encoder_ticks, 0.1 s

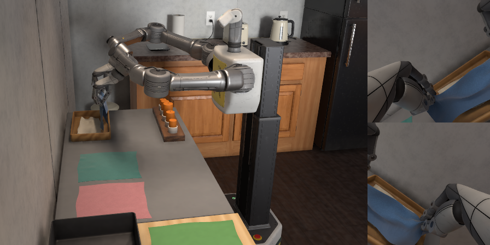R joints 86 69 -78 99 -115 59 -122, 692 -234 172, 10 1 -99, 99 0 10, 0, tips 17 40 135, 26 53 136, 10 57 137, -11 52 132. L joints 88 31 -66 86 -129 84 -109, 691 -42 172, 10 1 -99, -99 0 -10, 0, tips 19 -49 132, 26 -61 135, 5 -57 134, -11 -53 131. Torso joints 639. Base. Camera 728 1896 853, -21 -90 -38, -98 21 3
3029,2833,1159,3174,742,2723,665,0,17,40,135,26,53,136,10,57,137,-11,52,132,3049,2404,1303,3022,578,2999,813,0,19,-49,132,26,-61,135,5,-57,134,-11,-53,131,639,0,0,2048

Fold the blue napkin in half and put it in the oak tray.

3026,2833,1158,3176,738,2722,669,0,23,85,111,18,30,124,5,41,128,-11,52,132,3047,2402,1301,3024,575,2999,816,0,22,-79,114,21,-37,124,5,-47,129,-11,-53,131,639,0,0,2048
